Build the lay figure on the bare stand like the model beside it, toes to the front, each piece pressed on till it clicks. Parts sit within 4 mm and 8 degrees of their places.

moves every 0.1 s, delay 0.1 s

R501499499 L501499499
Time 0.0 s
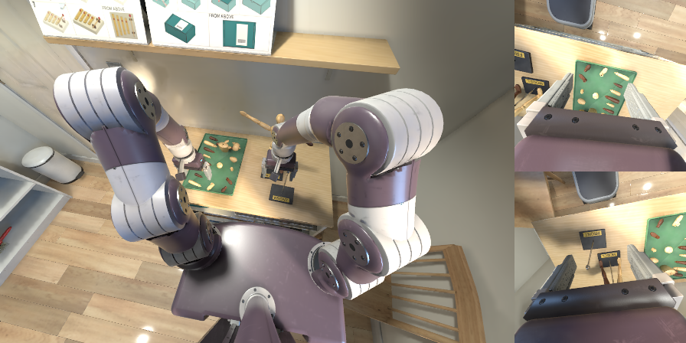C559 R518646332500600499401500516094e537540287 L436656338500600500401500516094e448540300

B499504495
B497513481
B495525462
B494536446
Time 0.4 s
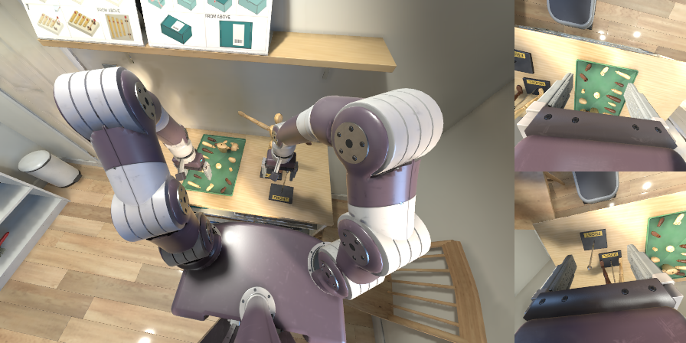C559 R518647332500600499401500516094e535540287 L436655338499600500401499516094e446540299

B493542438
B492545435
B492540441
B494531453
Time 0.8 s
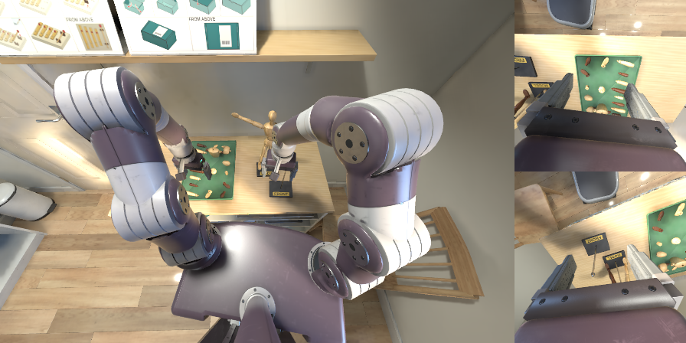C559 R519646332500600499401500516094e539540288 L437656338500600500401500516094e450540299

B496520469
B499508487
hold
hold
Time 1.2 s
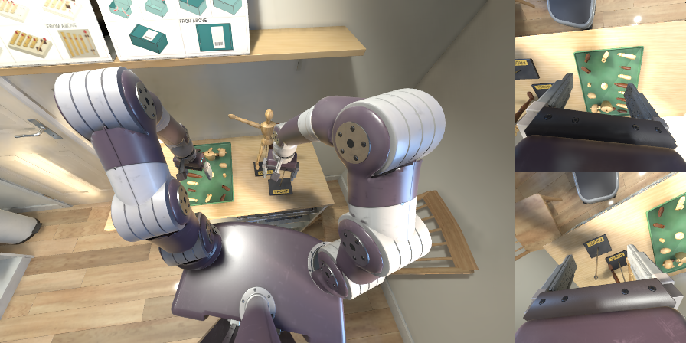C559 R519646332500600499401500516094e538539286 L437656338500600500401500516094e449540300

hold
hold
hold
hold
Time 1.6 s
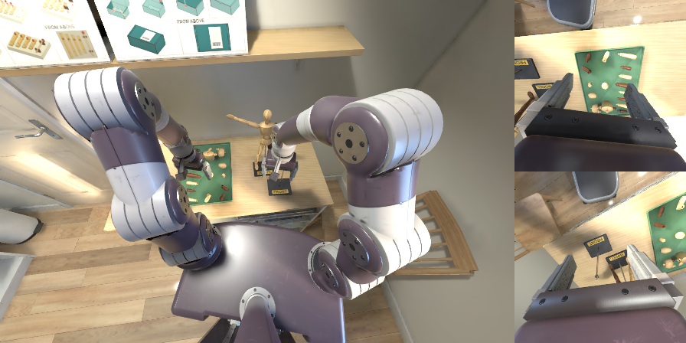C559 R518646332500600499401500516094e536540287 L436656338500600500401500516094e447540300

hold
hold
R501500499 L501500499
R501505499e500506500 L501505499e500506500
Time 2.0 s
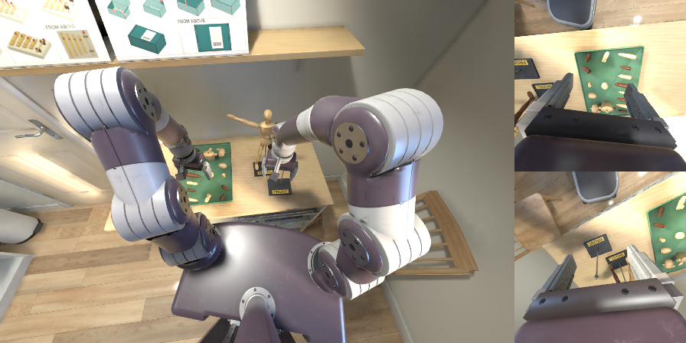C559 R518646332500600499401500516094e536540287 L436656338500600500401500516094e447540300

R500513499e500514500 L500512499e500513500
R500521498e500521500 L500520499e500520500
R501525499e499523502 L501525499e499524503
R501527499e499524503 L501527498e499525504
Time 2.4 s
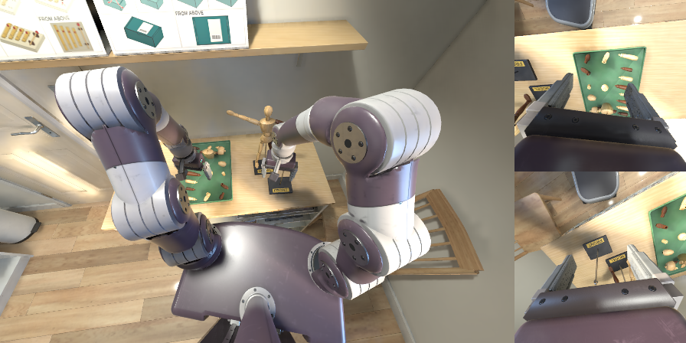C559 R518647332500600499401500516094e536540287 L436656338500600500401500516094e447540300

R501523499e500522501 L501523499e500523501
R500520498e500521499 L501520499e500522499
R501520498e500521499 L501520499e500521499
R501520499e500521500 L500520498e500521500
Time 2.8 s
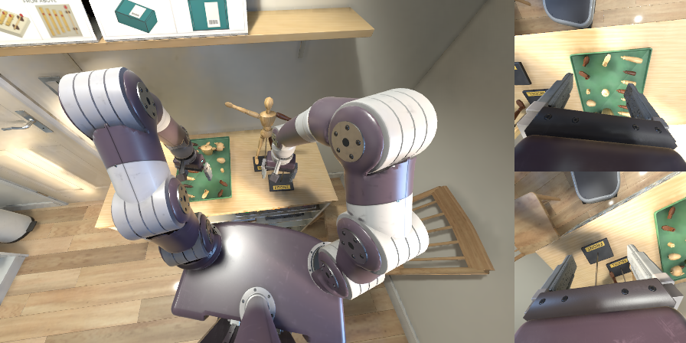C559 R518648331500600499401500516094e536539288 L436657338500600500401500516094e447540301

R501518499e501521499 L500518498e500520498
R500512499e502518496 L501512499e502517494
L501504499
hold
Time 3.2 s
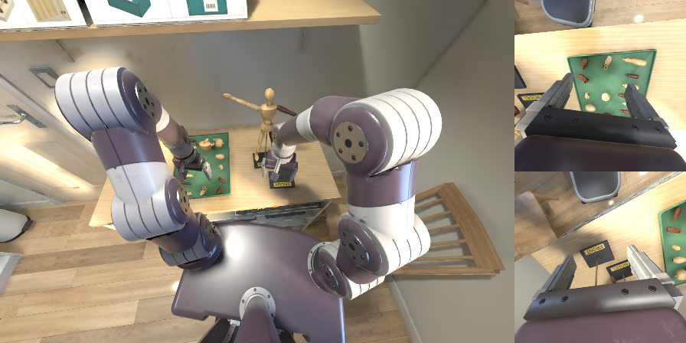C559 R518646331500600499401500516094e536539287 L436656338500600500401500516094e448539300

R501499499
hold
hold
L501503510500506500480
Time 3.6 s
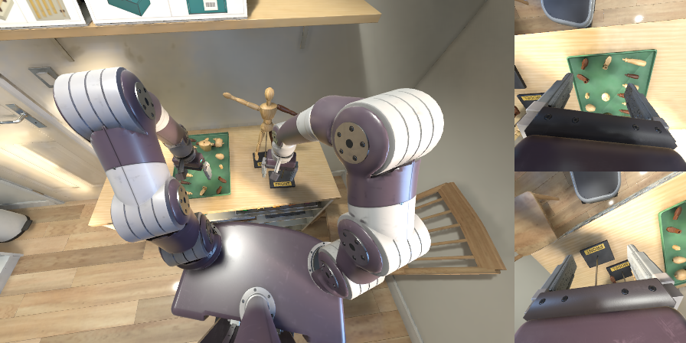C559 R518646332500600499401500516094e537540287 L436655338500600500401500516094e448540300

L502506522499513499500
L503511535498520499500
L503514546499525499500
L504517553500529499500
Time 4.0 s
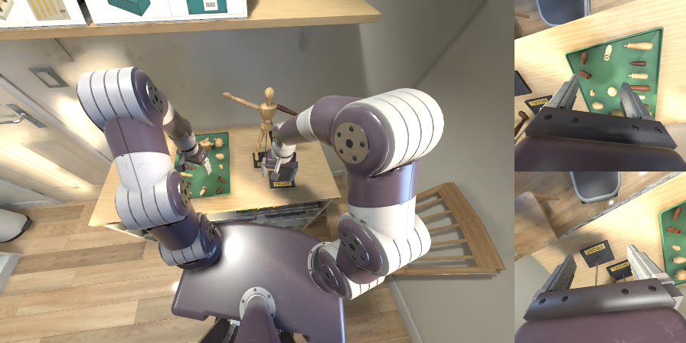C559 R518646332500600499401500516094e537540287 L437659349501600497407501536074e447544308

L505517555501530499500
L506518557502531500500
L506518558503532500500
L507518559504533501500
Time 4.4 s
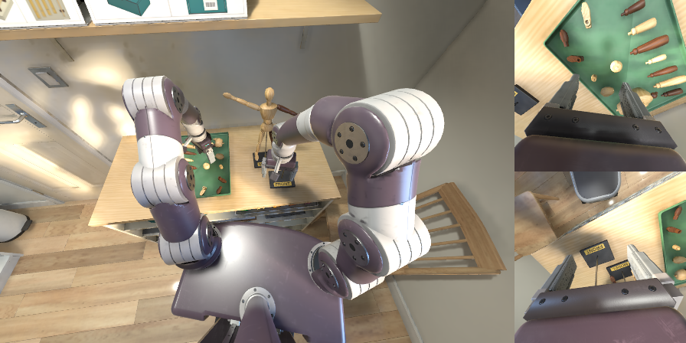C559 R518646331500600499401500516094e537539286 L438666369501600497427503568074e447556324

L508518559505533501500
L509519559507533502500
L509517556508532503500
L508515550508529503500
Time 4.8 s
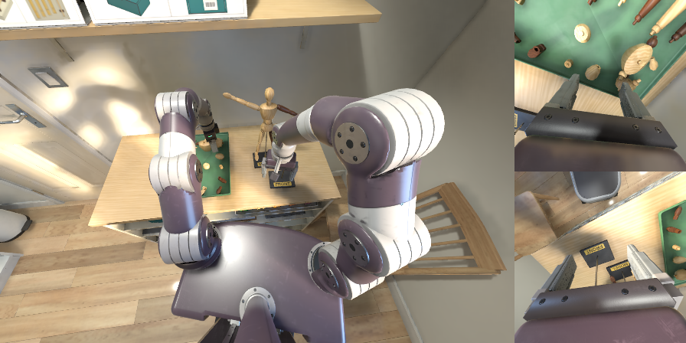C559 R518646331500600499401500516094e537539286 L442675396499600503471497596074e449573337

L507512542508525503500
L505512532507519503500
L504512522506513503500
L503514512504507502500
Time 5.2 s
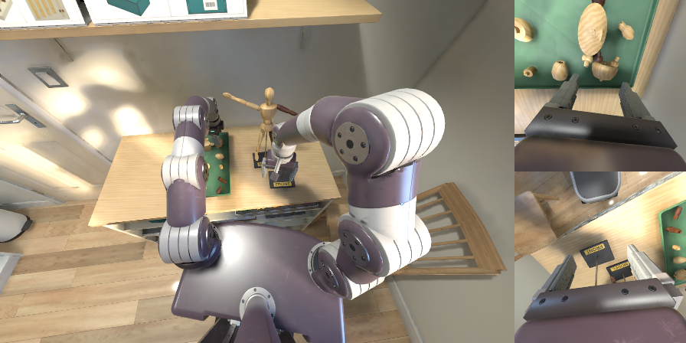C559 R518646331500600499401500516094e537539286 L444681412497599511504489599074e451588344

L502514504
L501509500501501500500
L500503499
hold
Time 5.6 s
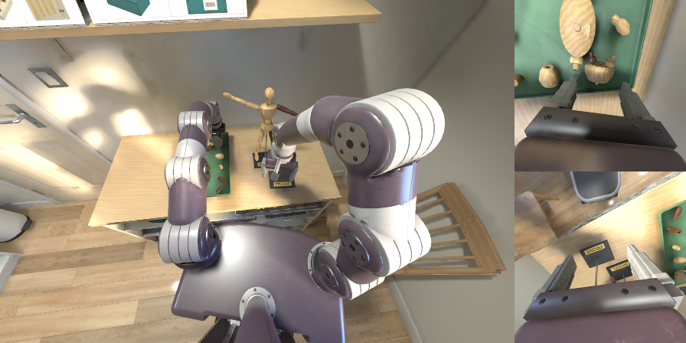C559 R518646331500600499401500516094e537539286 L445687415496599514509486599074e451594346

hold
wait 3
L501497498
hold
hold
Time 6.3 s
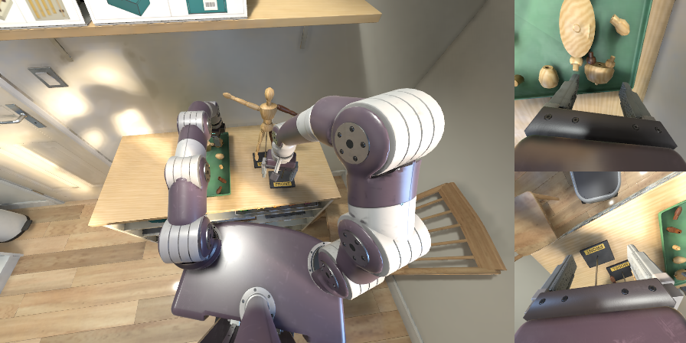C559 R518646331500600499401500516094e537539286 L444686414497599514508486599074e451594346

hold
L500504497503499501500
L499509495505498502500
L499512496504499502500
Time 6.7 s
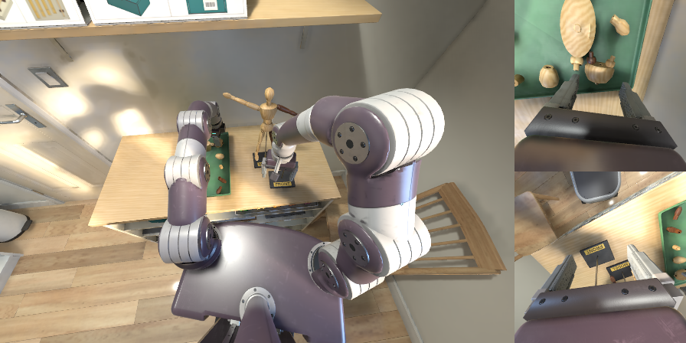C559 R518646331500600499401500516094e537539286 L444686414496599515508486599074e451593345

L499513500
L500516502
L500515503
L500512502
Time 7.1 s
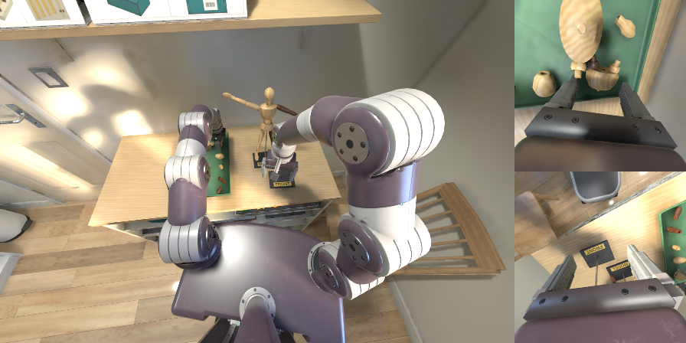C559 R518646331500600499401500516094e536539286 L444693414494598519507482598074e451596346

L500507501
hold
hold
hold
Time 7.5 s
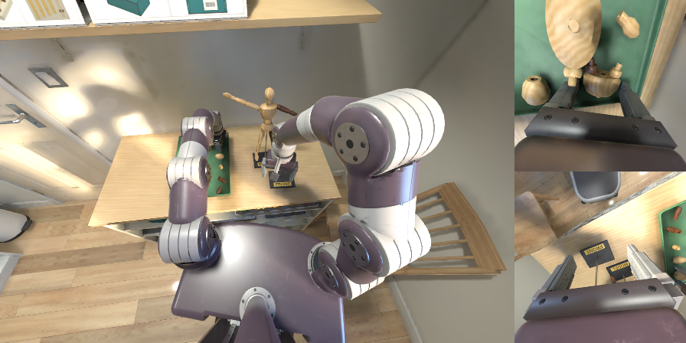C559 R518646331500600499401500516094e537539286 L444697415494598519507482598074e451600346

L500499499500500500460
L500499499500500500460
L500499499500500500460
L501499499500500500490
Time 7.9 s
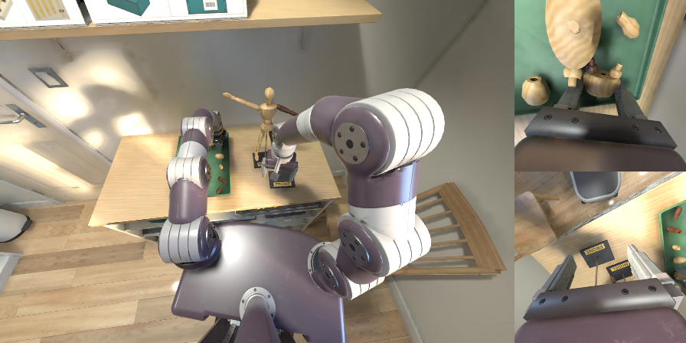C559 R518646331500600499401500516094e537539286 L444697415494598519507482598058e451600346

R502499500500499501500 L501492498500500500490
R504499502500498503500 L501481498500500500490
R506498505500497505500 L504474498502499499500
R508498507500495507500 L509475499504498498500
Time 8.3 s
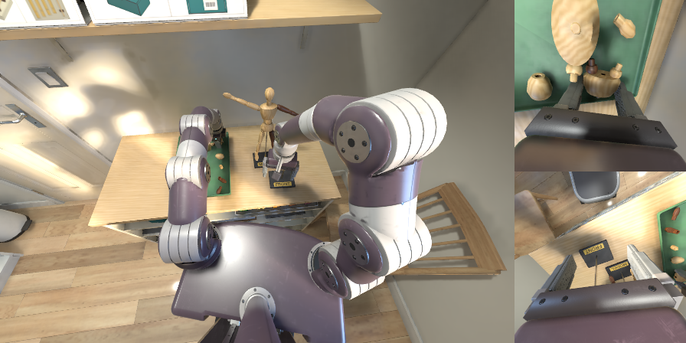C559 R519646332497600499401498514094e537539286 L444692415495598519507481598058e451598346

R510498509500494508500 L516480499508497495500
R512498511501493510500 L524483500512494492500
R513497512503493511500 L530485497516488490500
R514497513505493512500 L532483492520481490500
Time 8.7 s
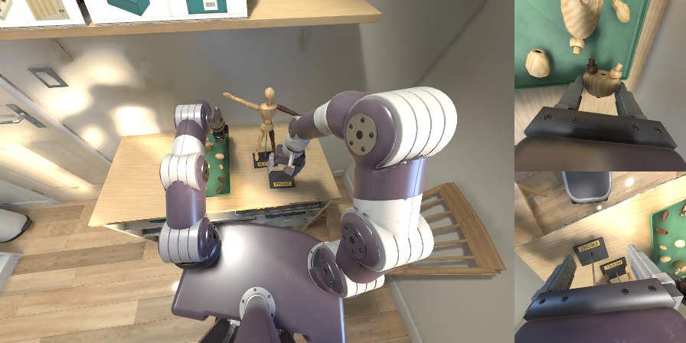C559 R522646336487599498401487506094e542540288 L450685415500596529501471596058e453586343

R513497512505494510500e509503503 L529483489518480490500e517469490
R511497509505496508500e507504503 L524486488514482492500e516475496
R509498508505497506500e509501504 L518489488511485494500e515483496
R508499507505497505500 L514491487510486495500e515489493
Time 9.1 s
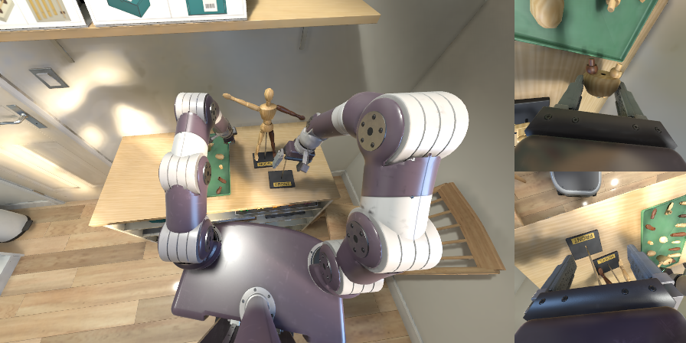C559 R527645342471596504404471496094e547542290 L462680411500584554469449580058e459575339

R509498508505496505500 L519487484511484494500
R512497511508495507500 L527480474515479494500
R516496514511494509500 L532472464519476495500
R519496515514494508500 L532467458521479498500
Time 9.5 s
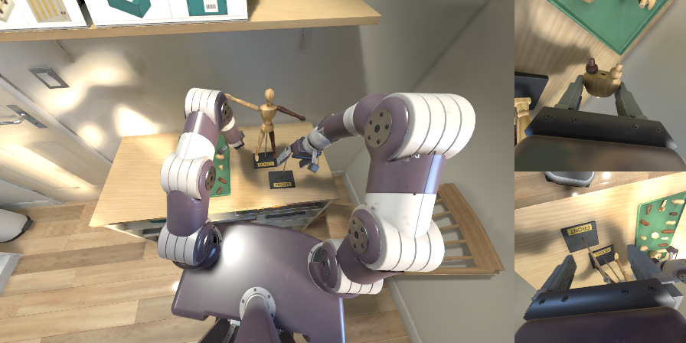C559 R532645346462592510408463487094e551543291 L472673403491572569446439557058e469569333

R520496516515494506500 L531463457521483500500
R519496517516495505500 L529461459522487501500
R518497516516496504500 L530459462523491499500
R517497515515498502500 L532459466525494495500
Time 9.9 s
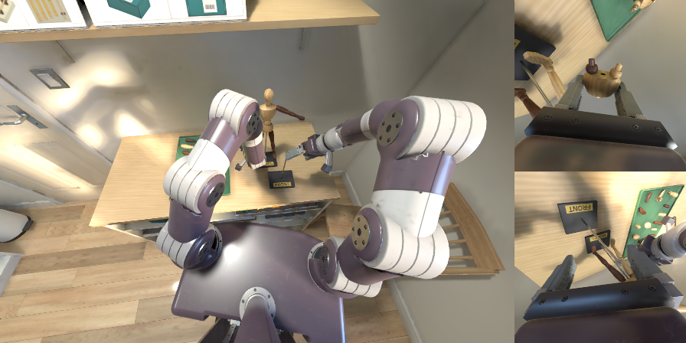C559 R539644354452584526414459471094e557545292 L484657386475548584436427523058e486563321

R517497514515499501500 L537460469525496490500
R519496516516499500500 L543462471525498484500
R521496517518499499500 L548464472524501478500
R523496518519499497500 L551468473522503472500
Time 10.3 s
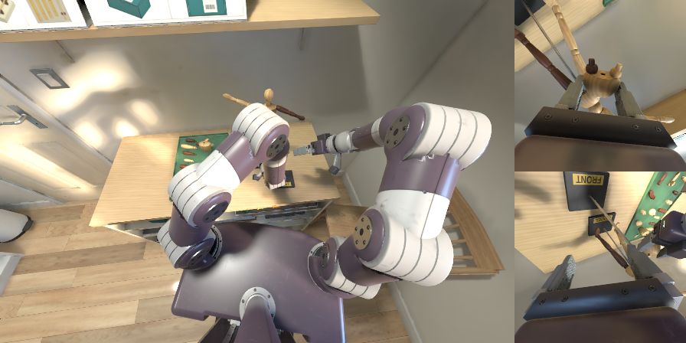C559 R548643361450575543415465461094e561548292 L501641373476521595423437495058e500561308

R523495517518500496500 L551473474519505469500
R521495516517501495500 L548477475515506469500
R519495514515501494500 L543482477511507471500
R516496511513501494500 L535487480507506475500
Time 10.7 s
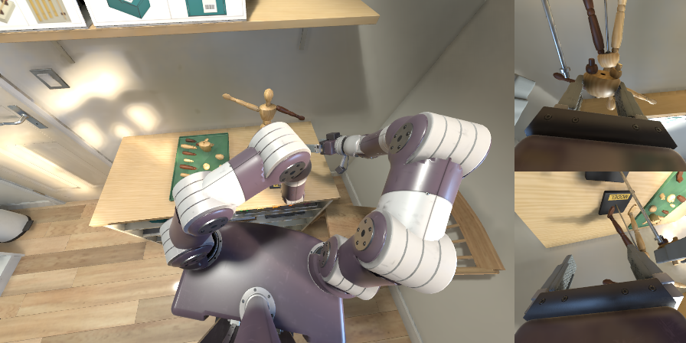C559 R557641368453565560413481454094e565552291 L521630363488504599403476489058e507562295

R513496509511501495500 L526494485505505482500
R510497507508501496500 L515505492502503490500
R507497504505501497500 L507511497
R503498502 L501508499500500499500
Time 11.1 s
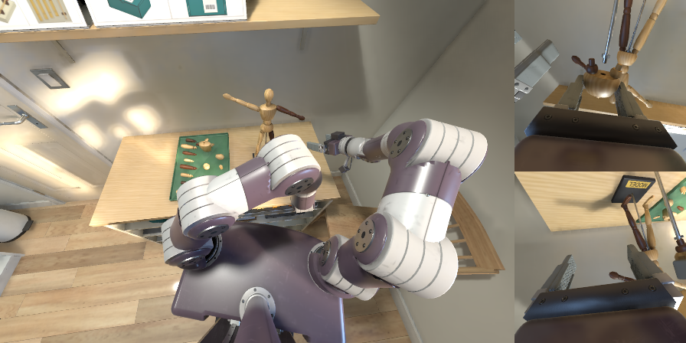C559 R563640372458559569412493453094e567555291 L530629358494500600400498494058e511563290

R500498500501500499500
R498499499 L498500499
hold
hold
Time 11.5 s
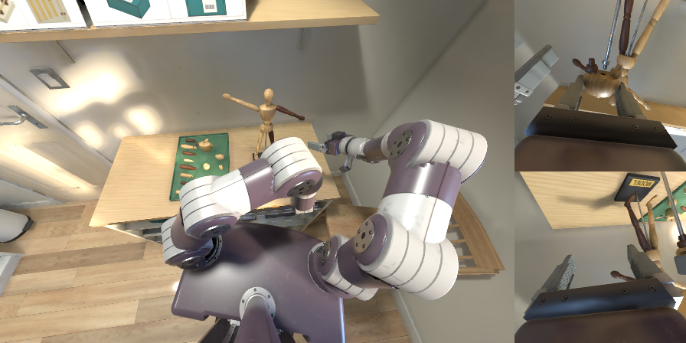C559 R563640373459558570412495453094e567555290 L530631358494500600400499494058e512565290

hold
hold
hold
R497498498 L497499499
R497497498 L496499499
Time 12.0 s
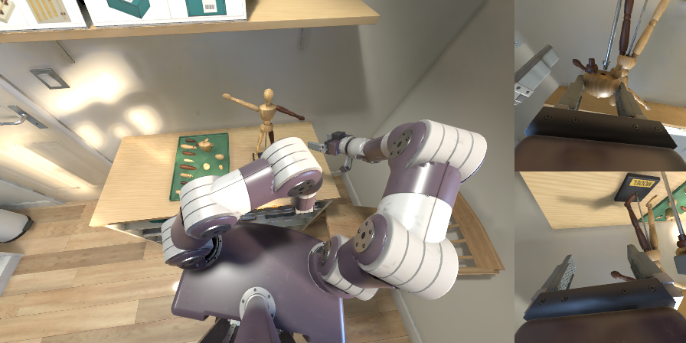C559 R563640373459558570412495453094e567555290 L530631358494500600400499494058e512565290

hold
hold
hold
L500500499500501499500
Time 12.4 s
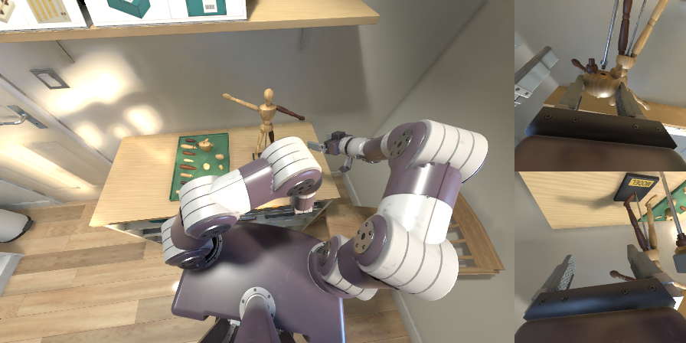C559 R563640372459558570412495453094e567555290 L529631358494500600400499494058e512565290

R498499499 L500502499500502499500
L499503499
L498503499
L498503499
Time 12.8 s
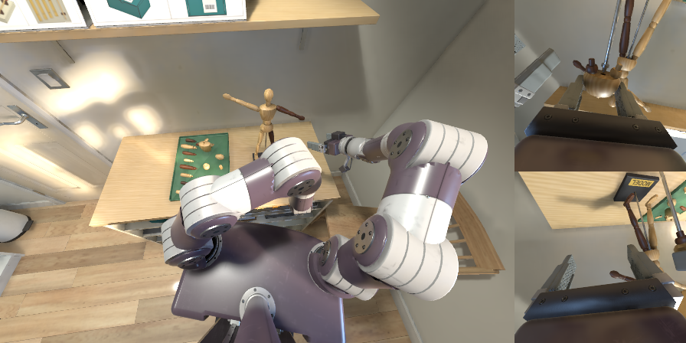C559 R563640372459558570412495453094e567555290 L530632358495500600400499495058e512566291

L499504499
L499506499
L499508499
hold
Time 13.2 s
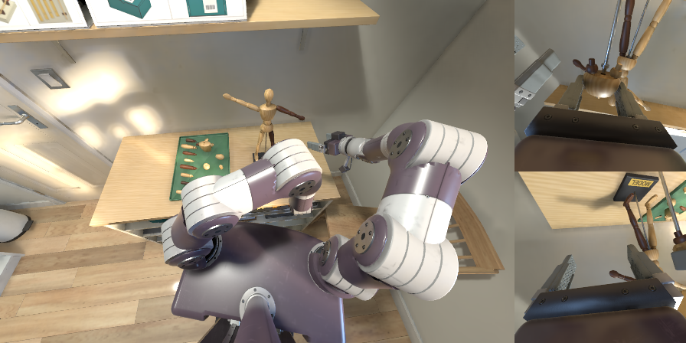C559 R563640373459558570412495453094e567555291 L530633358495498600400500495058e513567292

hold
hold
L499502502
L499499501
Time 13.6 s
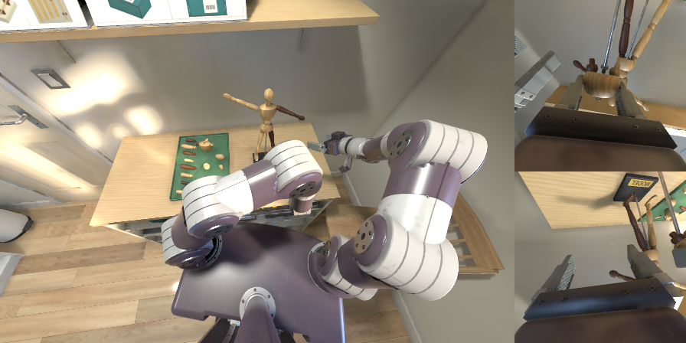C559 R563640373459558570412495453094e567555291 L530633358495499600400500495058e514568292

L499496500
L499493499
hold
hold
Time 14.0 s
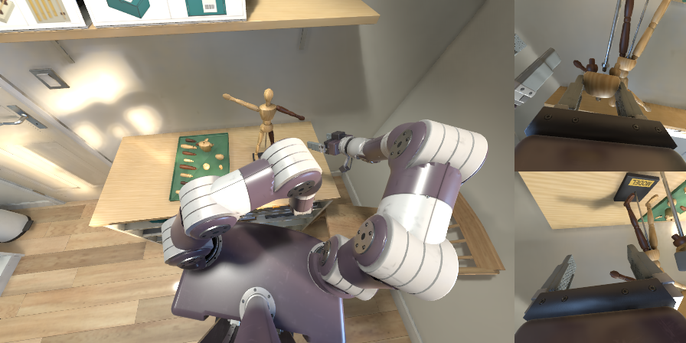C559 R563640372459558570412494453094e566555290 L530632357495501600400499495058e512566290

hold
hold
hold
L499499501495500500500
L498499503490500499500
